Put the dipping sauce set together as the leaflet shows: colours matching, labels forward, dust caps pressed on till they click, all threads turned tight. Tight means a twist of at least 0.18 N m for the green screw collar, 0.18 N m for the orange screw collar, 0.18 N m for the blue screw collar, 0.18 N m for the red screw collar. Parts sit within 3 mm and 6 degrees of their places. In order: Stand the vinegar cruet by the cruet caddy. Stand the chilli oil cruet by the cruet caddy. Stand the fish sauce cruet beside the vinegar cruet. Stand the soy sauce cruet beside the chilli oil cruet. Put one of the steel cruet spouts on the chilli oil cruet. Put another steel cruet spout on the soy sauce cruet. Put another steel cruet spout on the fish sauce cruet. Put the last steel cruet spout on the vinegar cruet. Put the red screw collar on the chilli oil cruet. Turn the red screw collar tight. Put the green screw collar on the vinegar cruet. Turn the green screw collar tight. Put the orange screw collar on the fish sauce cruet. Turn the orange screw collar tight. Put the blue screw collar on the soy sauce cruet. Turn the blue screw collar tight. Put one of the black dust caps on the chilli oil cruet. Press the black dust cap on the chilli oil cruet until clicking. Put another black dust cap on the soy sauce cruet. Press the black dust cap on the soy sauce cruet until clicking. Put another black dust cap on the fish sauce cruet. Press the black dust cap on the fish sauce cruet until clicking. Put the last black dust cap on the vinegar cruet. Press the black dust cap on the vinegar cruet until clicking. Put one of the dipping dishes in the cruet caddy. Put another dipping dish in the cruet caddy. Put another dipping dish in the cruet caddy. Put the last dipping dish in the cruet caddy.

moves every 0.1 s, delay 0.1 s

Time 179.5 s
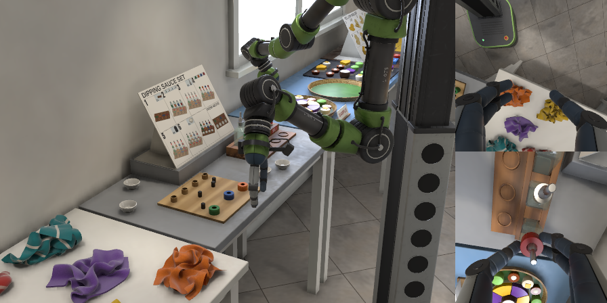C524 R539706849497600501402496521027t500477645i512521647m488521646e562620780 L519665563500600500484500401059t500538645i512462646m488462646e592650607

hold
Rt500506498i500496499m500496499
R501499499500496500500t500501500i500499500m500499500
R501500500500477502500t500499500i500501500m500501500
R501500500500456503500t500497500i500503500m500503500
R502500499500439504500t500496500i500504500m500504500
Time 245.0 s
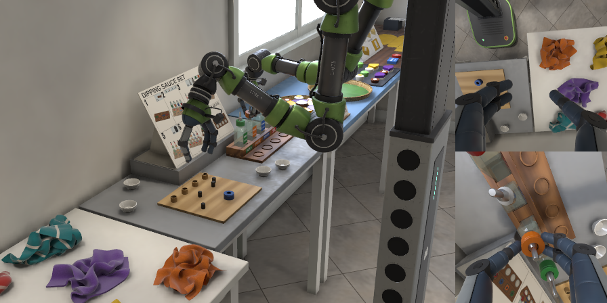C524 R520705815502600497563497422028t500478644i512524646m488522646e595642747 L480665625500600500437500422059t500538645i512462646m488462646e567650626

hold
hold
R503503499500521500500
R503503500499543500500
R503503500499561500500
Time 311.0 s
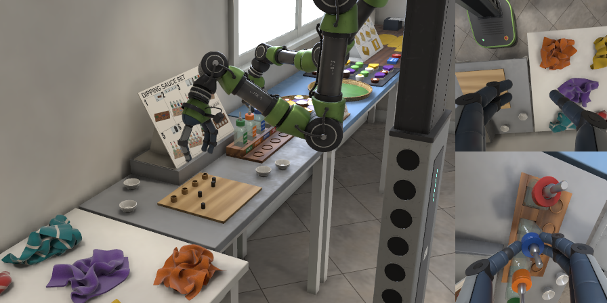C524 R529708832515599497597484484027t500478644i512521646m488523647e590633764 L480665625500600500437500422059t500538645i512462646m488462646e567650626

R502499498501516500500
R502499499500528500500
R501499499500528500500
Ri500488496m500479492
hold
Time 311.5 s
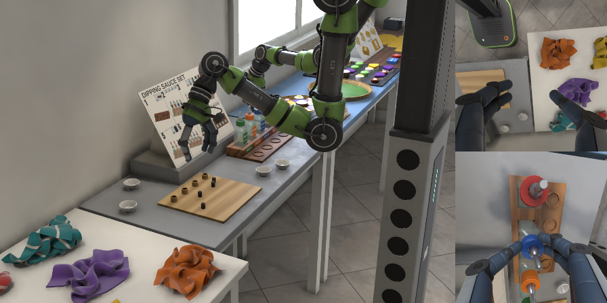C524 R529707833514599493590485460025t500479644i512518645m488524647e591634763 L481665625500600500437500422059t500538645i512462646m488462646e567650626

R500499496
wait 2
R501499496t500510497i500495499m500488497
Rt500501500i500499500m500499500
Rt500499500i500501500m500501500
R501498496t500498500i500503500m500503500
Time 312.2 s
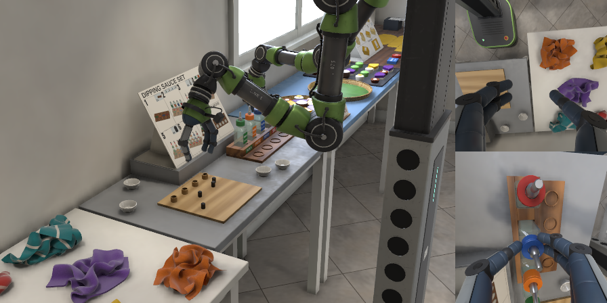C524 R529707833514599493590485459027t500477644i512518646m488525647e591634763 L481665625500600500437500422059t500538645i512462646m488462646e567650626

R501493497t500497500i500505500m500503500
R501485498t500497500
R500472499
R501462499
R500456498i500503500
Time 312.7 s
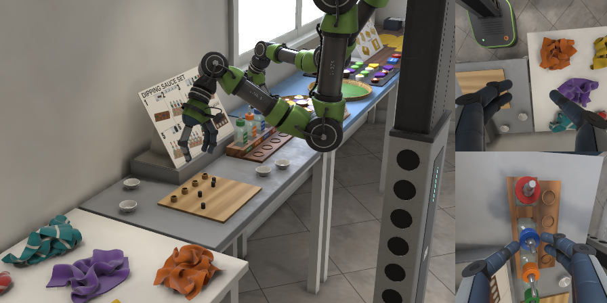C524 R529702832514599493589484458035t500473645i512523646m488528647e592635762 L480665625500600500437500422059t500538645i512462646m488462646e567650626

R498456494500499500500t500499501i500504501
R493467482500496500500t500498501i500504501
R486481466500492501500
R478493447500488501500i500502500m500500499
R471498433500485502500t500499500
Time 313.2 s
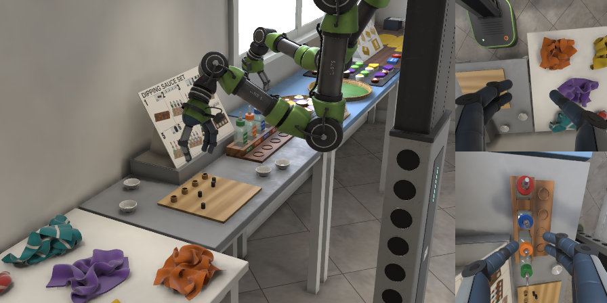C524 R526688825514599494592485463039t500472645i512527647m488529647e592637758 L480665625500600500437500422059t500538645i512462646m488462646e567650626

R466500423500483502500
R464501418500482502500
R464501417500482502500
R464501417500482503500
R465501417500481503500
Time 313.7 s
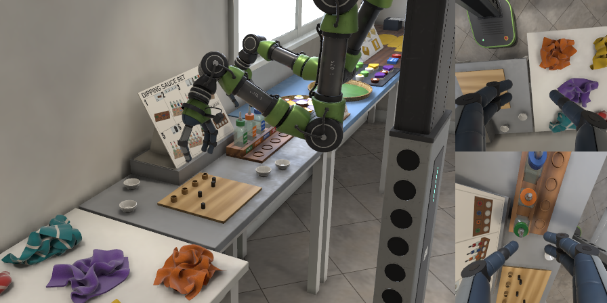C524 R511689790512599499599488488040t500471645i512528646m488528646e594643742 L480665625500600500437500422059t500538645i512462646m488462646e567650626

R464501417500481503500
R464501417500481503500
R464501417499482503500
R465501417499482503500
R465501419499482503500
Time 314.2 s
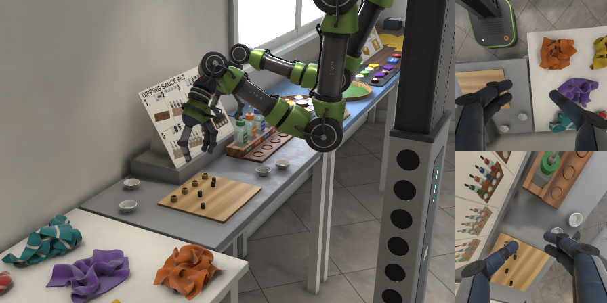C524 R498689759508600501599491512040t500471645i512528646m488528646e593644734 L480665625500600500437500422059t500538645i512462646m488462646e567650626

R468501426499483502500
R473500436499485502500
R480500453499489502500
R487500468499493502500
R494500483
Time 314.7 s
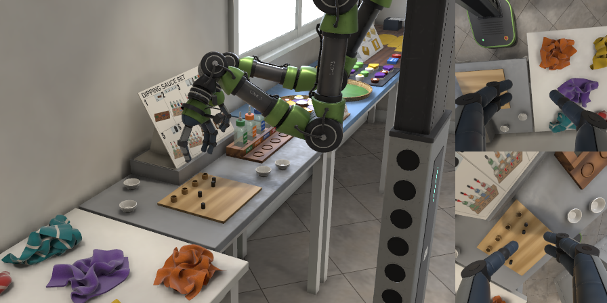C524 R486690731505600502594494534040t500471645i512528646m488528646e586642726 L480665624500600500437500422059t500538645i512462646m488462646e567650626

hold
hold
R501499500
hold
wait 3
R502499501
